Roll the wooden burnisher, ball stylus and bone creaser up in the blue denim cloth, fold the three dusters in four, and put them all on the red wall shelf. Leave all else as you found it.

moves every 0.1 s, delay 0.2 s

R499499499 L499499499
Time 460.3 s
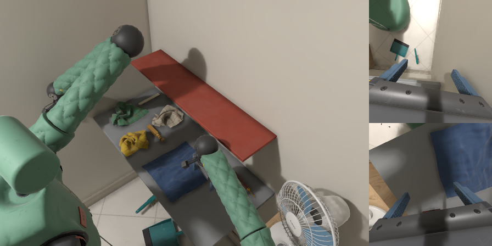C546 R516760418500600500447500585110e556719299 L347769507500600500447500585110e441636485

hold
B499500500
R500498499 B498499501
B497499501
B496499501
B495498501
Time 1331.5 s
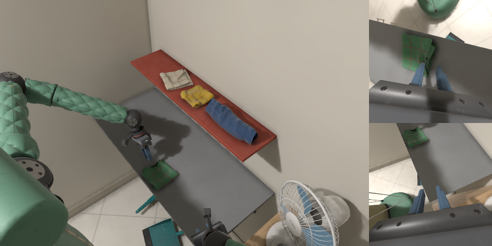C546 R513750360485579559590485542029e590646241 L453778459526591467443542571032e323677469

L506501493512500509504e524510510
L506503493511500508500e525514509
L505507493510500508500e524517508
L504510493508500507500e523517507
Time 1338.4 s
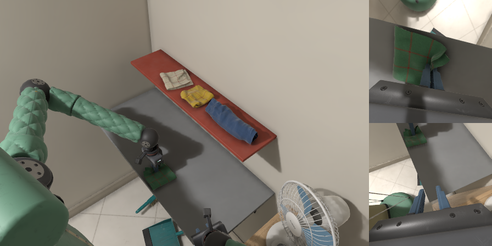C546 R513750360485579559590485542029e590646241 L461790450507599491437511577004e341690475

L503481495503500501500
L504480494503500502500
L505479494503500502500
L505479493503501502500
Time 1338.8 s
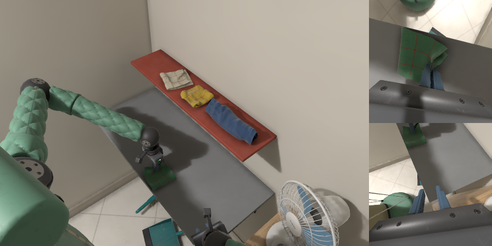C546 R513750360485579559590485542029e590646241 L462784449506600494438508578004e341689475

L505480493503500502500
L505479493503500503500
L505479493503500503500
L505479494503500502500
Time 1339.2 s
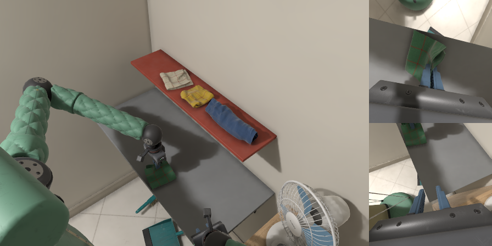C546 R513750360485579559590485542029e590646241 L464776446502600498438503578004e344689476

L505480495503500502500
L504479496502500502500
L504478496502500502500
L504479496502500502500
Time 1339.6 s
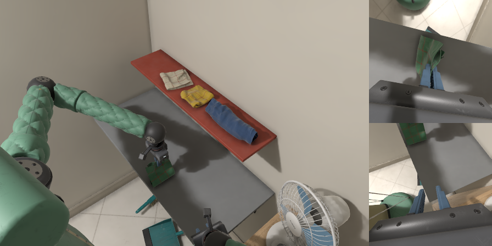C546 R513750360485579559590485542029e590646241 L466768444499600502438498578004e347689477

L504481496503500502500e513496505
L504482497e512496504
L503486497e510500502
L501492497501500501500
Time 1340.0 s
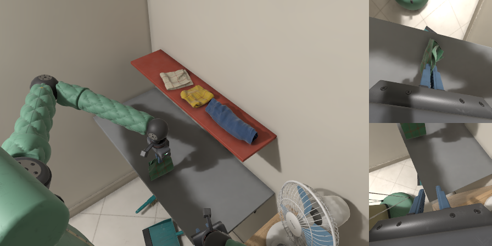C546 R513750360485579559590485542029e590646241 L468760443497600505438494578004e351688478

hold
hold
hold
hold
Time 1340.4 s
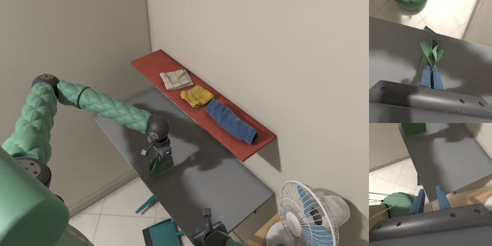C546 R513750360485579559590485542029e590646241 L469758443496600506438493578004e352687479

hold
hold
hold
hold
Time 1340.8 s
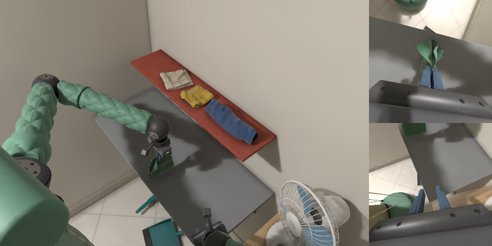C546 R513750360485579559590485542029e590646241 L469758443496600506438493578004e352687479

hold
hold
hold
hold
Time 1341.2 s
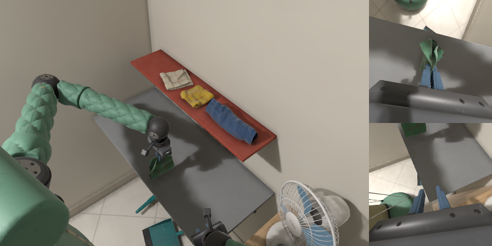C546 R513750360485579559590485542029e590646241 L469758443496600506438493578004e352687479

hold
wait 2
L499495501
L497490503
L495481508499500499500
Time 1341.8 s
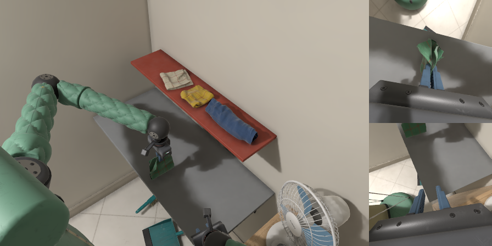C546 R513750360485579559590485542029e590646241 L469758443496600506438493578004e352687479

L493473513
L491466518499500499500
L489464520499500499500
L489462521499500499500
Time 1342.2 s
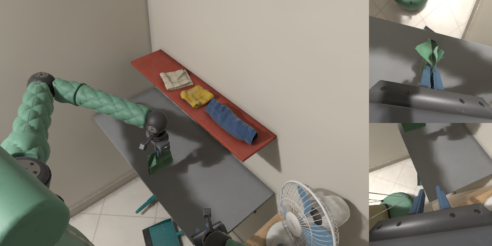C546 R513750360485579559590485542029e590646241 L467751447497600505438494578004e348684478

L489462520499500499500
L490462520499500499500
L489462521498500499500
L489463520
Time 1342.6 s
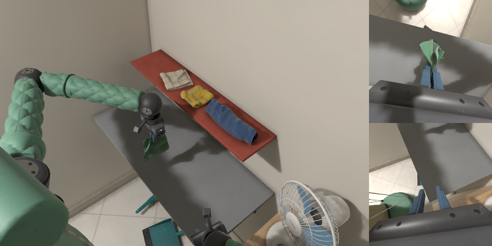C546 R513750360485579559590485542029e590646241 L462736455498600503438497578004e339677476

L489462522499500499500
L489463523
L488466525
L488467525
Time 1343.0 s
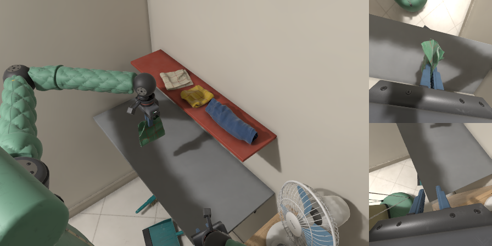C546 R513750360485579559590485542029e590646241 L458721465500600500438500578004e332672473

L488467527
L488468527
L487466528
L487467528
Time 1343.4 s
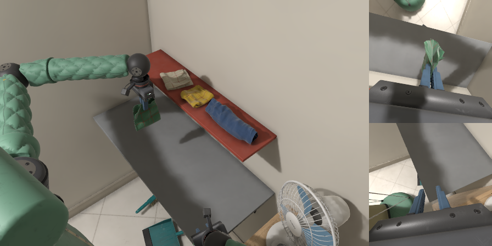C546 R513750360485579559590485542029e590646241 L452708476500600500438500578004e327668471

L487467527
L488467527
L488468527
L490469528
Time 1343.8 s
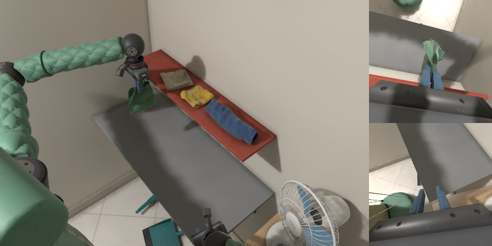C546 R513750360485579559590485542029e590646241 L447695488500600500438500578004e325666470

L492471530500499500500
Re500497505 L498477532e517498508
L503482535500500500500
L509485537500500499500
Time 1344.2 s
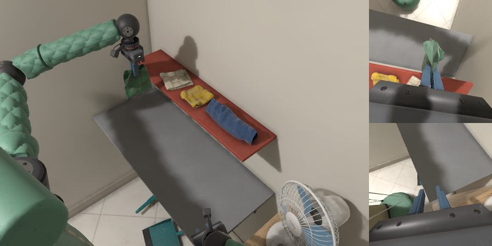C546 R513750360485579559590485542029e590646241 L443682501501600499437501578004e326665471

L511489538499500499500
L512490538
L513492536500500499500
L514495528
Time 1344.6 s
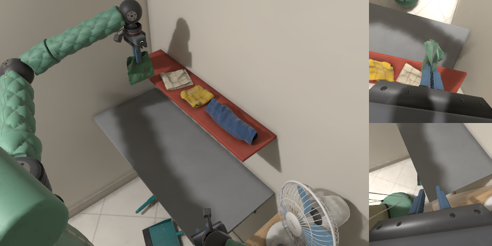C546 R513750360485579559590485542029e590645241 L445676517502600498437503578004e334665474

L516498523
L518500518500500500500
L519503515
L519504514500500499500
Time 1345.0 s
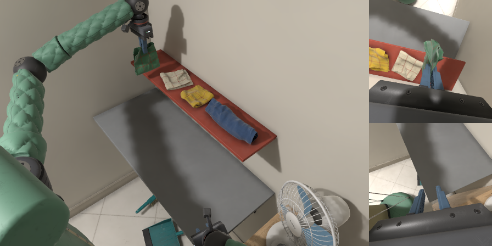C546 R513750360485579559590485542029e590645241 L451675530502600497437504578004e345666478

L519504515
L519503515
L519503513e529500506
L517503512
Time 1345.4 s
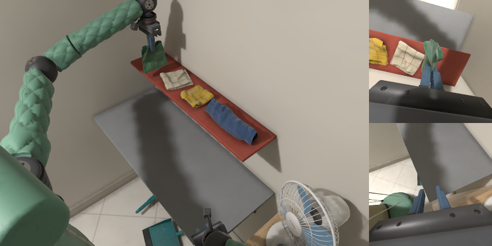C546 R513750360485579559590485542029e590645241 L459677538503600496437505578004e354667481

L514502510
L509501507500500500500
L506499503
L502498500
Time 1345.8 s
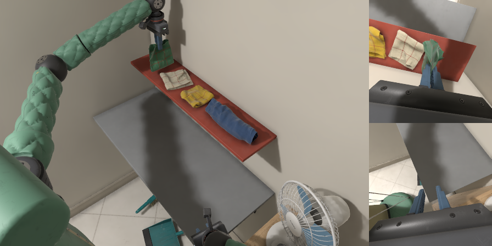C546 R513750360485579559590485542029e590645241 L466679544503600496437505578004e363666483

hold
hold
L500498498
hold
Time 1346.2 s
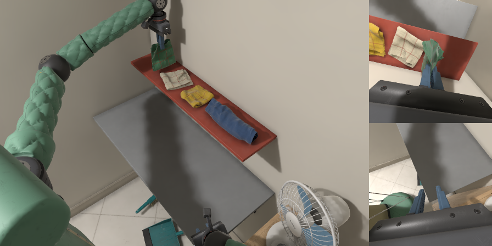C546 R513750360485579559590485542029e590645241 L468680545503600496437505578004e365667483

hold
hold
hold
hold
hold
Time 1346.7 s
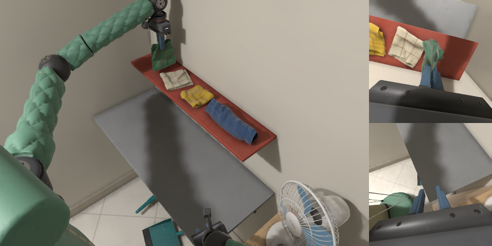C546 R513750360485579559590485542029e590645241 L468680545503600496437505578004e365667483

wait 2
L499499499500500499500
L499501500499500499500
L498506501498500498500
L497510502498500498500
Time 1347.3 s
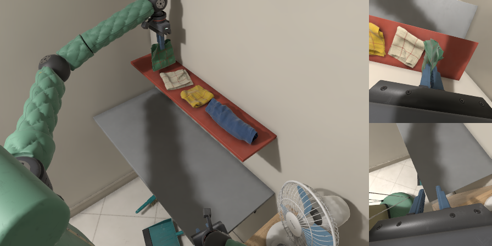C546 R513750360485579559590485542029e590645241 L468680545503600496437505578004e365667483

L495512504497500497500
L495512504496500497500
L495513505496500497500
L495513505496500497500
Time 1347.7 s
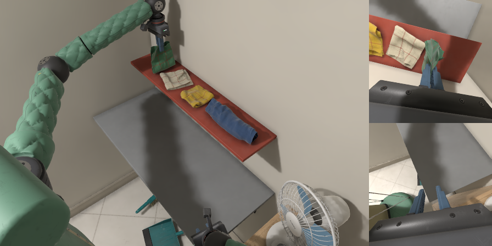C546 R513750360485579559590485542029e590645241 L467684547506600492438510578004e363668483

L494513506496500496500
L494512506496500496500
L493511507496500497500
L492511507496500497500
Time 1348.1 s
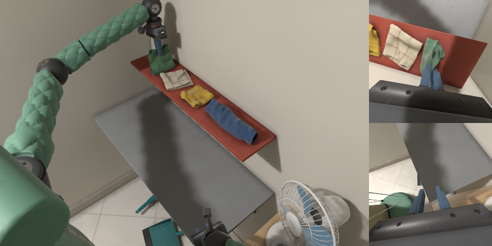C546 R513750360485579559590485542029e590645241 L464691550511598486438518577004e361671482

L492511507496500497500
L492511508496500496500
L492510508496500496500
L491510508496500497500
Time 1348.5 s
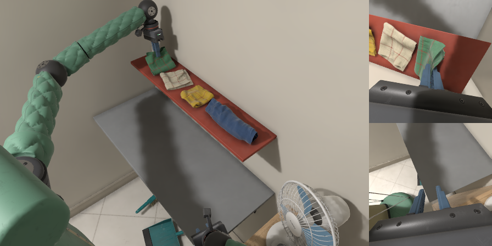C546 R513750360485579559590485542029e590645241 L461696553516597480439525575004e360673482

L491509508496500497500e510501502
L492508508497500497500e510501502
L492507508497499497500
L493507507497500498500
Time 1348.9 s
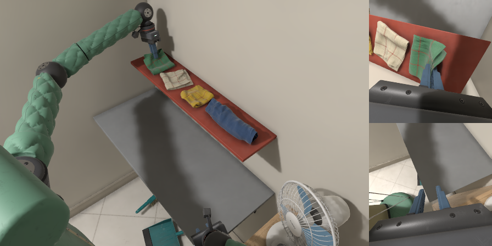C546 R513750360485579559590485542029e590645241 L458701557520595474441533574004e360674482

L495504505498500498500
L498501501
L498499499
hold
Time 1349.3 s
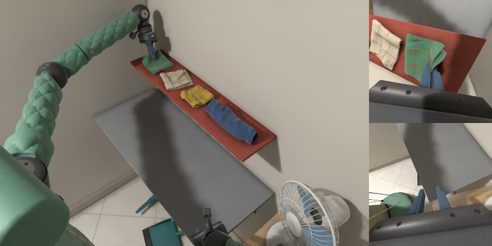C546 R513750360485579559590485542029e590645241 L455705561524593471442538572004e360675482

hold
hold
hold
L500498499
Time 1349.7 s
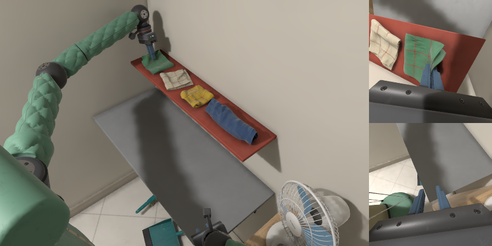C546 R513750360485579559590485542029e590645241 L455705561524593471442538572004e360675482

L499499499
L499500499
L498500499
L499500499
hold
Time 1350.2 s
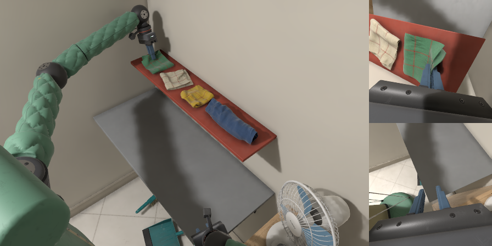C546 R513750360485579559590485542029e590645241 L455706562524593471442538572004e360675482

hold
L499498498
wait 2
L499497499499500501514
L498497500
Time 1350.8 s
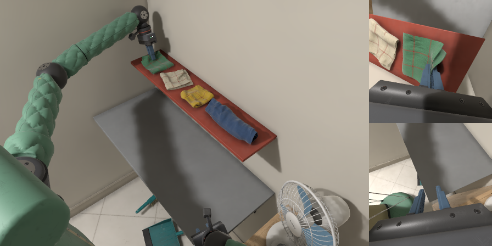C546 R513750360485579559590485542029e590645241 L455706562524593471442538572004e360675482

L498497500
hold
hold
hold
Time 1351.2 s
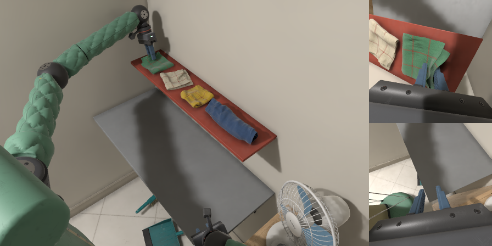C546 R513750360485579559590485542029e590645241 L454706562523593470442538572018e361675482

hold
hold
L500497497
hold
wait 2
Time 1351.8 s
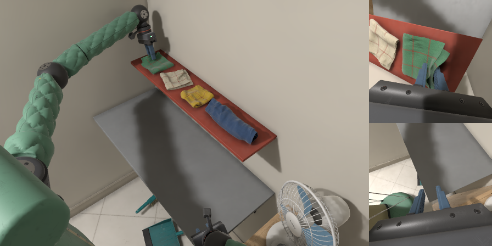C546 R513750360485579559590485542029e590645241 L454706562523593470442538572018e361675482

L499498500501500500500
L497498502502500501500
L495498505504500503500
L492498508507501505500
L490498510509501506500
